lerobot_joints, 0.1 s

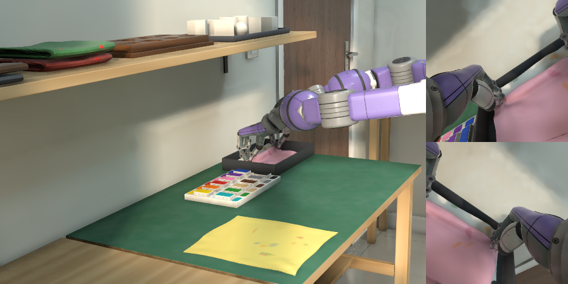R joints 119 23 -103 62 -134 41 -115, 765 -118 36, 25 0 -97, 97 2 25, 0, tips 17 32 124, 23 44 124, 6 43 123, -10 43 56. L joints 114 18 -93 61 39 -49 66, 762 76 36, 25 0 -97, -97 -2 -25, 0, tips 16 -38 123, 24 -47 125, 6 -46 124, -10 -43 56. Torso joints 317. Base. Camera -202 1750 544, 53 -82 -23, -84 -54 -3
{"right_j1.pos": 119.1, "right_j2.pos": 23.2, "right_j3.pos": -102.7, "right_j4.pos": 62.1, "right_j5.pos": -133.9, "right_j6.pos": 41.0, "right_j7.pos": -115.4, "right_grip.pos": 0, "right_thumb_x.pos": 16.6, "right_thumb_y.pos": 32.0, "right_thumb_z.pos": 124.0, "right_index_x.pos": 22.7, "right_index_y.pos": 44.4, "right_index_z.pos": 123.7, "right_middle_x.pos": 5.9, "right_middle_y.pos": 43.0, "right_middle_z.pos": 123.4, "right_ring_x.pos": -9.8, "right_ring_y.pos": 42.9, "right_ring_z.pos": 55.8, "left_j1.pos": 114.1, "left_j2.pos": 18.0, "left_j3.pos": -93.0, "left_j4.pos": 60.6, "left_j5.pos": 38.8, "left_j6.pos": -49.1, "left_j7.pos": 65.8, "left_grip.pos": 0, "left_thumb_x.pos": 15.7, "left_thumb_y.pos": -38.2, "left_thumb_z.pos": 123.3, "left_index_x.pos": 24.4, "left_index_y.pos": -47.3, "left_index_z.pos": 124.8, "left_middle_x.pos": 6.3, "left_middle_y.pos": -46.3, "left_middle_z.pos": 124.2, "left_ring_x.pos": -9.9, "left_ring_y.pos": -43.0, "left_ring_z.pos": 55.5, "t1.pos": 316.8, "forward.pos": 0.0, "left.pos": 0.0, "turn_left.pos": 0.0}

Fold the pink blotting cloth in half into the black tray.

{"right_j1.pos": 119.0, "right_j2.pos": 23.0, "right_j3.pos": -102.7, "right_j4.pos": 61.7, "right_j5.pos": -133.7, "right_j6.pos": 40.8, "right_j7.pos": -115.7, "right_grip.pos": 0, "right_thumb_x.pos": 21.3, "right_thumb_y.pos": 74.3, "right_thumb_z.pos": 100.7, "right_index_x.pos": 15.3, "right_index_y.pos": 27.1, "right_index_z.pos": 113.4, "right_middle_x.pos": 2.8, "right_middle_y.pos": 26.6, "right_middle_z.pos": 111.6, "right_ring_x.pos": -9.8, "right_ring_y.pos": 43.0, "right_ring_z.pos": 55.7, "left_j1.pos": 114.1, "left_j2.pos": 17.9, "left_j3.pos": -93.0, "left_j4.pos": 60.4, "left_j5.pos": 38.9, "left_j6.pos": -49.1, "left_j7.pos": 65.7, "left_grip.pos": 0, "left_thumb_x.pos": 21.5, "left_thumb_y.pos": -78.1, "left_thumb_z.pos": 100.0, "left_index_x.pos": 15.8, "left_index_y.pos": -27.2, "left_index_z.pos": 113.8, "left_middle_x.pos": 2.8, "left_middle_y.pos": -27.0, "left_middle_z.pos": 111.1, "left_ring_x.pos": -9.9, "left_ring_y.pos": -42.1, "left_ring_z.pos": 56.1, "t1.pos": 316.7, "forward.pos": 0.0, "left.pos": 0.0, "turn_left.pos": 0.0}
